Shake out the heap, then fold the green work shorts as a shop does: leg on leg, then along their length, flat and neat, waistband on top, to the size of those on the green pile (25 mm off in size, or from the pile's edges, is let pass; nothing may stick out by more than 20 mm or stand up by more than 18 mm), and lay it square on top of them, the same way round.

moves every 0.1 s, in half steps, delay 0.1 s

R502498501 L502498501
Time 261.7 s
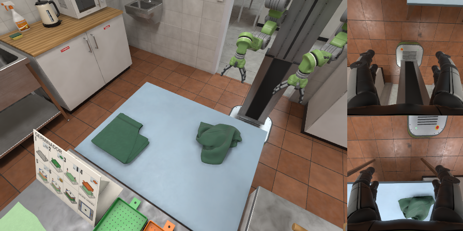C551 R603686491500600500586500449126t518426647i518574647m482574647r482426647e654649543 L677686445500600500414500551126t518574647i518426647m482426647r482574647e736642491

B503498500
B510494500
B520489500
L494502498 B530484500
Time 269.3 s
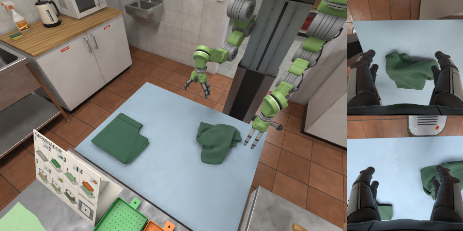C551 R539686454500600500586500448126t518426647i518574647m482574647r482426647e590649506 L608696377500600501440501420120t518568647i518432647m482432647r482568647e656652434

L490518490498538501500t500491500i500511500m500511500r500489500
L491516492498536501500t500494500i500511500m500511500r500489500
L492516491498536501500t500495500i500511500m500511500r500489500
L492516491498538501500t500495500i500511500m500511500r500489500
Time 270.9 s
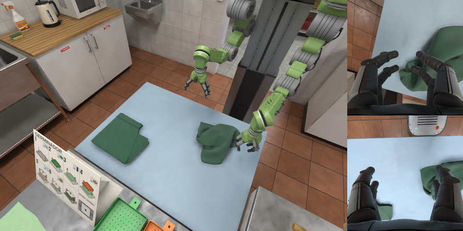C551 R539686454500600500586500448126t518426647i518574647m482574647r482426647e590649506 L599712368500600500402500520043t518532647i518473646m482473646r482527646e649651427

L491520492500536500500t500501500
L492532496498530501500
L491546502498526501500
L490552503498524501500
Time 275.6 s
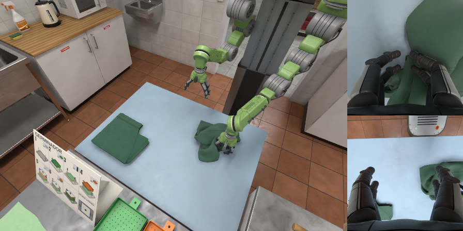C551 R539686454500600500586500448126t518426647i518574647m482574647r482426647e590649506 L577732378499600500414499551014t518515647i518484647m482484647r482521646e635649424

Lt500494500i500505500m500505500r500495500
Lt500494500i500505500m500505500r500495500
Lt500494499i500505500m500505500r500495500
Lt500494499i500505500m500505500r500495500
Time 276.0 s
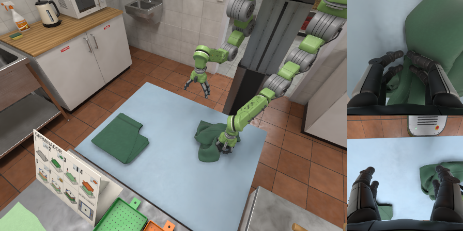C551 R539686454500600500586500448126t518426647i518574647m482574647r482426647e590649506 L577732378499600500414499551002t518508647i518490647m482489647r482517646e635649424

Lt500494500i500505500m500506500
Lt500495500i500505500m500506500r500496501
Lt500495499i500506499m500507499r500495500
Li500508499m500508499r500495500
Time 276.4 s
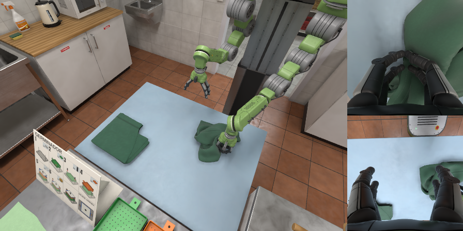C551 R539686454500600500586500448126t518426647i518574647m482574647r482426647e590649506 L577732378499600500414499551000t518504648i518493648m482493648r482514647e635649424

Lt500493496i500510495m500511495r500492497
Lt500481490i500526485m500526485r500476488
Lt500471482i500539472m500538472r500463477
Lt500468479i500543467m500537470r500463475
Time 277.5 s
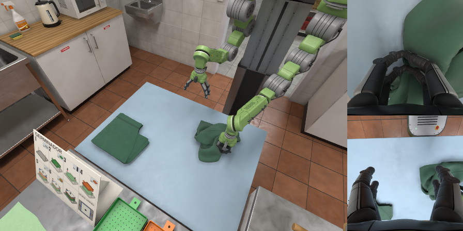C551 R539686454500600500586500448126t518426647i518574647m482574647r482426647e590649506 L577731378500600500414500551000t518502647i518493648m482499646r482508645e636649425

L506478498
L506476498
L506478501
hold
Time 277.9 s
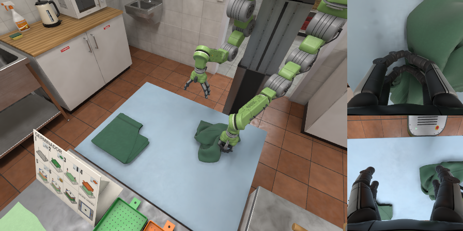C551 R539686454500600500586500448126t518426647i518574647m482574647r482426647e590649506 L578727377500600500414500551000t518502647i518493648m482499646r482508645e637649425

L503496500
hold
hold
hold
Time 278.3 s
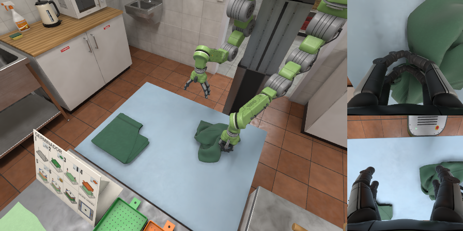C551 R539686454500600500586500448126t518426647i518574647m482574647r482426647e590649506 L578726377500600500414500551000t518502647i518493648m482499646r482508645e637649425

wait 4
L503500503t500473482i500540470m500534473r500467478
L501500504t500494494i500518488m500512490r500487492
L502500506t500521501i500482499m500476501r500519502
L502500506t500534501i500465499m500461501r500535502
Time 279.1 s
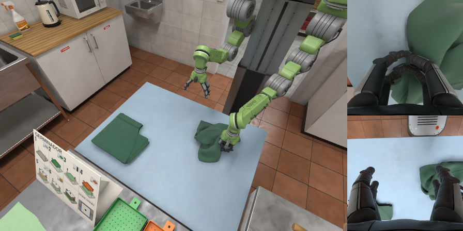C551 R539686454500600500586500448126t518426647i518574647m482574647r482426647e590649506 L578727378500600500414500551000t518504646i518494647m482497645r482508644e637649426

L502502506t500538501i500463501m500462502r500535503
L502502506i500474500m500473500
L504502505t500511499r500511500
L504500505r500507500
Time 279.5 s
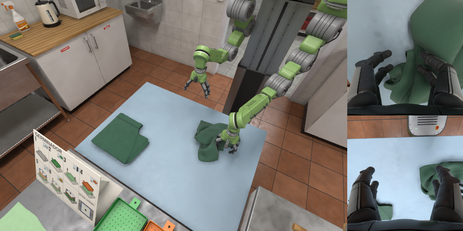C551 R539686454500600500586500448126t518426647i518574647m482574647r482426647e590649506 L578727379500600500414500551069t518543647i518458647m482458647r482541647e638650426

L502500506m500498500
L502502509r500505499
Lt500501499
L502502506
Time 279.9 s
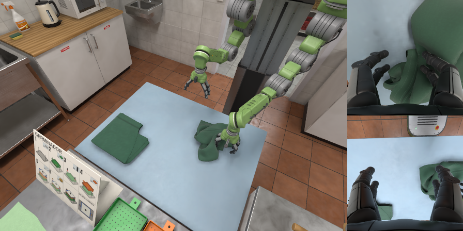C551 R539686454500600500586500448126t518426647i518574647m482574647r482426647e590649506 L579728380500600500414500551070t518543647i518457646m482456646r482545646e638650427

L502502506t500502500
L504502507r500501500
L502502506
L502502506r500499500
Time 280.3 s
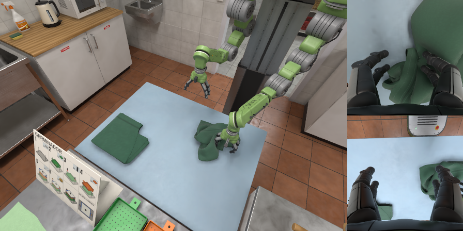C551 R539686454500600500586500448126t518426647i518574647m482574647r482426647e590649506 L579728380500600500414500551072t518545646i518457646m482456646r482546646e638651428

hold
Lr500499501
Lr500499501
Lr500499501
Lt501500500
Lr500499500
hold
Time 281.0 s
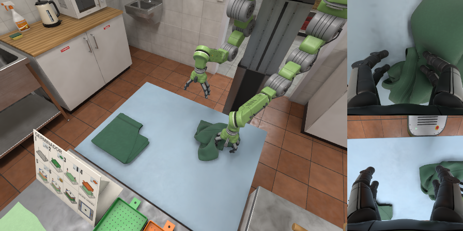C551 R539686454500600500586500448126t518426647i518574647m482574647r482426647e590649506 L579728381500600500414500551071t518544646i518457646m482456646r482544647e639651428

Lt499500500
Lt499500500
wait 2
L503504503
L503510503
L503512503
L503512500
L503512500
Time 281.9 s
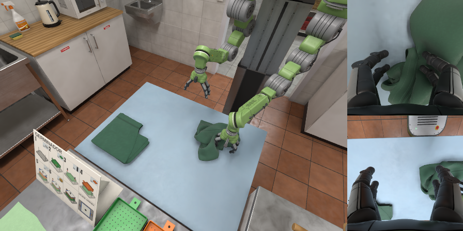C551 R539686454500600500586500448126t518426647i518574647m482574647r482426647e590649506 L579730381499600500414499551070t518543646i518457646m482456646r482544647e638651427

L501512502
L503510503
Lt501502501
Lr500501500
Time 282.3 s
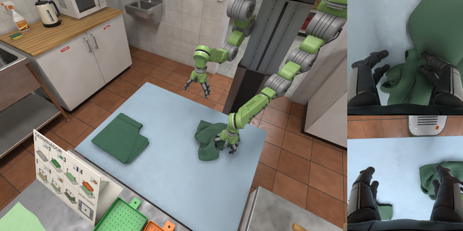C551 R539686454500600500586500448126t518426647i518574647m482574647r482426647e590649506 L578731381499600500414499551070t518543646i518457646m482456646r482543646e638651427

hold
hold
L504508502504500505500t500503500r500501501
L506510501507500512500
L506508501506500508500r500502501
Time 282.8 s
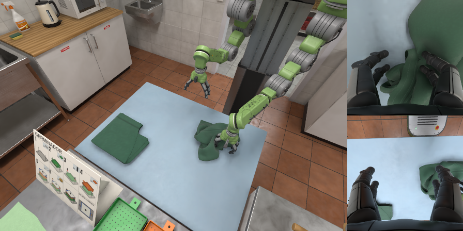C551 R539686454500600500586500448126t518426647i518574647m482574647r482426647e590649506 L579731381495600502414494551070t518543647i518457646m482456646r482543646e640652427

L504506502503500503500
L503504503
hold
Lt500499500i500503500m500503500r500498500
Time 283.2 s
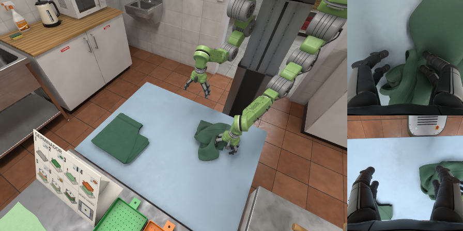C551 R539686454500600500586500448126t518426647i518574647m482574647r482426647e590649506 L579731381491600505414490550071t518544647i518457646m482456646r482544647e641653427

Lt500492500i500509500m500509500r500492500
L503506503t500488500i500512500m500512500r500488500
Lt500488500i500512500m500512500r500488500
Lt500488500i500511500m500511500r500488500
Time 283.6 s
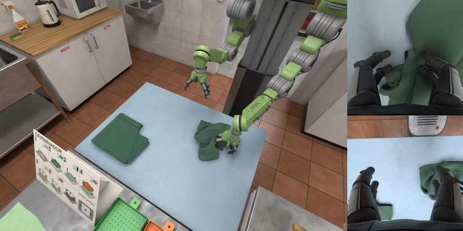C551 R539686454500600500586500448126t518426647i518574647m482574647r482426647e590649506 L578732381491600505414490550055t518536647i518465646m482465646r482538647e641653427

Lt500495500i500505500m500505500r500490500
Lt500495500i500504500m500505500r500494500
Lr500494500
Lt500496499i500505499m500505499r500494498
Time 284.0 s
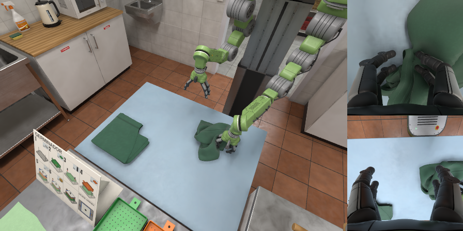C551 R539686454500600500586500448126t518426647i518574647m482574647r482426647e590649506 L578732381491600505414490550040t518528647i518473646m482472646r482531647e641653427

Lt500493498i500511497m500510497r500488497
Lt500491498i500512497m500512497r500487497
Li500510498r500489498
Li500505500
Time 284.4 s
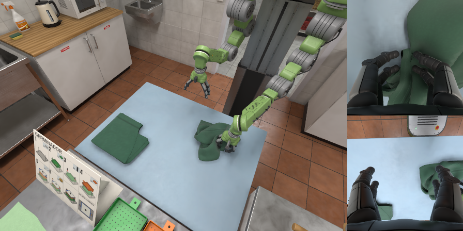C551 R539686454500600500586500448126t518426647i518574647m482574647r482426647e590649506 L579732381492600505414490550021t518521645i518483644m482482644r482521645e641653427

Lt500498501i500501501m500501501r500497500
Lt500500501i500498501m500499501r500500501
Li500498501
Li500498501m500499501
Li500498501m500498501r500501501
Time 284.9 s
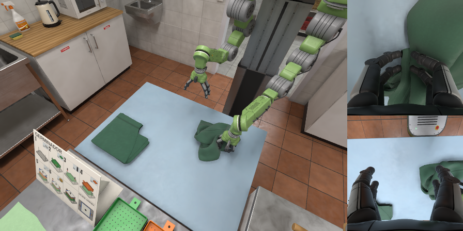C551 R539686454500600500586500448126t518426647i518574647m482574647r482426647e590649506 L579732381492600505414491550018t518518645i518484645m482483645r482519645e641653427

Lt500498500i500503500m500503500r500497500
Lt500494499i500508498m500508498r500492499
L503504500i500509497m500509497r500492498
Lt500494498i500507497m500508497r500492498
L503502500t500495499i500506498m500506498r500494499
Lm500505499
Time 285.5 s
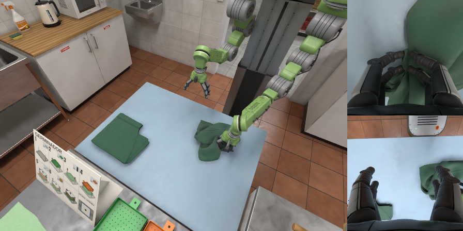C551 R539686454500600500586500448126t518426647i518574647m482574647r482426647e590649506 L579732381492600505414491550006t518513644i518491643m482490643r482512643e641653427

Lt500497500r500496500
Lt500497499i500504499m500505499r500496499
Lt500497499i500504499
Lt500497499i500505499m500506498r500496499
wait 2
Lt500490496i500514493m500515493r500485494
Lt500480490i500526484m500528484r500473485
Lt500476486i500531478m500533478r500468479
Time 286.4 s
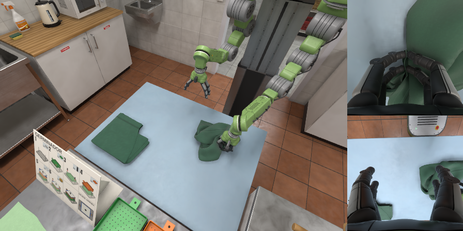C551 R539686454500600500586500448126t518426647i518574647m482574647r482426647e590649506 L579732381492600504414491550000t518509644i518495643m482493643r482508643e641653427

Lt500476486i500531478m500533478r500468479
Li500532478m500533478
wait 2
L506484501497500497500
L509468498496500495500
L509460498496500495500
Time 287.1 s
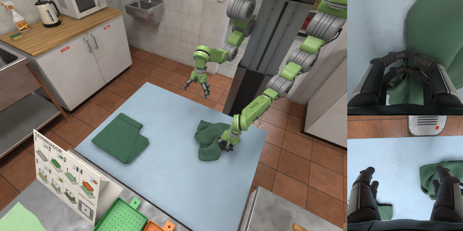C551 R539686454500600500586500448126t518426647i518574647m482574647r482426647e590649506 L580729381494600503414493550000t518508644i518495643m482493643r482507643e641652428

L510460500498500494500
L510460500498502494500
L509458498498502494500t500476486
L507458496496500495500
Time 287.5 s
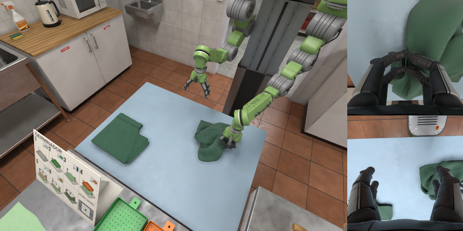C551 R539686454500600500586500448126t518426647i518574647m482574647r482426647e590649506 L581721380498600502414497551000t518508644i518494643m482496643r482506643e642651429

L509458498496498495500
L509446498496486501500r500469479
L509432498495474507500m500531479
L510426500495470509500r500468479
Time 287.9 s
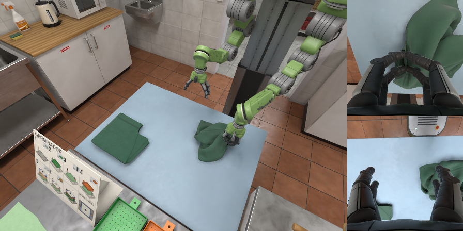C551 R539686454500600500586500448126t518426647i518574647m482574647r482426647e590649506 L583709380496600498409498542000t518507644i518495643m482495643r482506643e644650431

L510426500493468511500i500532478
L510428500495468509500m500531478
L509428498495468509500
L509426498494468508500
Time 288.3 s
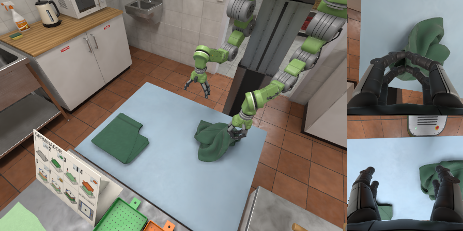C551 R539686454500600500586500448126t518426647i518574647m482574647r482426647e590649506 L584694379490599492402492520000t518507644i518495643m482495643r482506643e648649433

L509426498494468508500
L509426498495468509500i500532478r500468478
L510430500496468508500m500531478
L507422496495468509500i500532478
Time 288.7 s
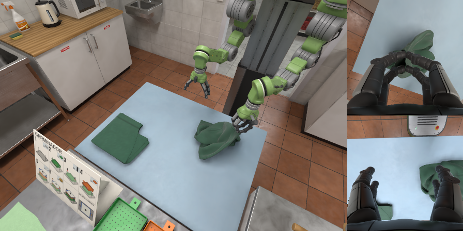C551 R539686454500600500586500448126t518426647i518574647m482574647r482426647e590649506 L586678379486598484401485497000t517507644i518495643m482495643r482506643e649646435

L509426498495468509500t501477486
L507426499493468511500
L508426501493468511500i500533477r500468478
L510426500493468511500t501477486m500532477
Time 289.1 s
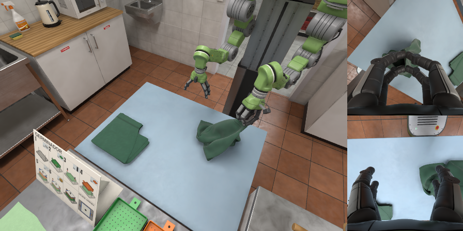C551 R539686454500600500586500448126t518426647i518574647m482574647r482426647e590649506 L587663378483595475406477475000t518506644i518495644m482495644r482506644e649642435

L507426499493470511500
L509420498491476515500m500532477
L509410495490484519500r500467477
L511410494488486520500i500536474
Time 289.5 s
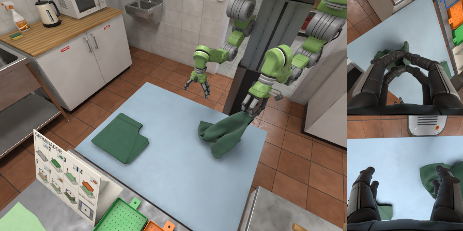C551 R539686455500600500586500448126t518426647i518574647m482574647r482426647e590649506 L588645377477591466415464461000t517504643i518493645m482495644r482507644e648637435

L512416493489486522500e503480497
L509408492485488523500e504476502
L503498497500500500500
Lm500533476r500468478
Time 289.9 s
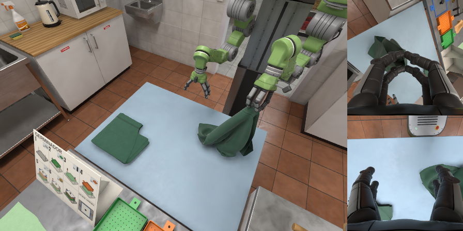C551 R539686454500600500586500448126t518426647i518574647m482574647r482426647e589650506 L589639376474589463419459458000t518503642i518493645m482495644r482506643e648636435

hold
L503500503
Li500537473
hold
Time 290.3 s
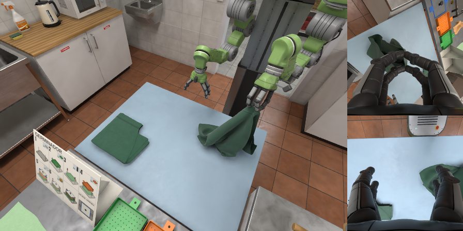C551 R539686454500600500586500448126t518426647i518574647m482574647r482426647e590649506 L589639376475589462419459458000t518503643i518493646m482495644r482506644e648636435

E505488
Lm500535476 E515464
Lt501478487 E526440
E531430
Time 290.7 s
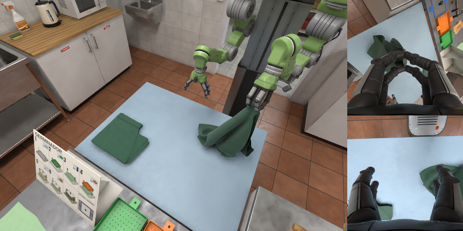C551 R539686454500600500586500448126t518426647i518574647m482574647r482426647e589649506 L588639376475589462419459458000t518502642i518492646m482495644r482506643e648636435

Lt501481489i500538472 E526443
L503496501499500503500t501480488m500534475r500467477
hold
Lt500479487
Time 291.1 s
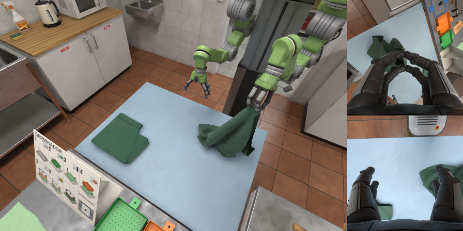C551 R539686454500600500586500448126t518426647i518574647m482574647r482426647e590649506 L589639376474589462419459459000t518504643i518492646m482495645r482506644e648636435

hold
Lt500478486m500535474
Li500538472
hold
